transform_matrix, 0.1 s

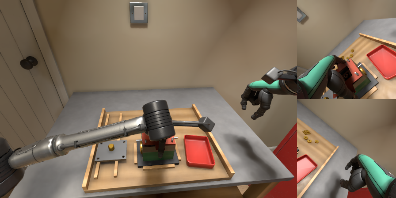R 490 -370 185, 0 1 -100, 100 1 0, 19, tips 15 23 124, 16 71 125, 6 43 74, -10 40 66, -21 39 59. L 472 -79 107, 9 -1 -100, -99 14 -9, 96, tips 15 16 121, 21 -102 126, 4 -114 123, -12 -113 119, -28 -100 105. Base. Camera 152 -8 484, 82 -8 -57, -9 -100 1
right matrix: -0.011 1.000 -0.002 0.490 1.000 0.011 0.006 -0.370 0.006 -0.002 -1.000 0.185; gripper: 0.019; thumb: 0.015 0.023 0.124; index: 0.016 0.071 0.125; middle: 0.006 0.043 0.074; ring: -0.010 0.040 0.066; little: -0.021 0.039 0.059
left matrix: -0.143 -0.986 0.085 0.472 -0.990 0.142 -0.012 -0.079 0.000 -0.086 -0.996 0.107; gripper: 0.096; thumb: 0.015 0.016 0.121; index: 0.021 -0.102 0.126; middle: 0.004 -0.114 0.123; ring: -0.012 -0.113 0.119; little: -0.028 -0.100 0.105
base: 0.000 0.000 0.000

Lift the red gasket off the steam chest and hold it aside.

right matrix: -0.011 1.000 -0.002 0.491 1.000 0.011 0.006 -0.370 0.006 -0.002 -1.000 0.185; index: 0.015 0.070 0.125; middle: 0.006 0.044 0.073; little: -0.021 0.040 0.060
left matrix: -0.142 -0.987 0.073 0.471 -0.989 0.139 -0.055 -0.079 0.044 -0.080 -0.996 0.108; gripper: 0.094; thumb: 0.012 0.006 0.124; index: 0.021 -0.096 0.127; middle: 0.005 -0.102 0.125; ring: -0.012 -0.107 0.121
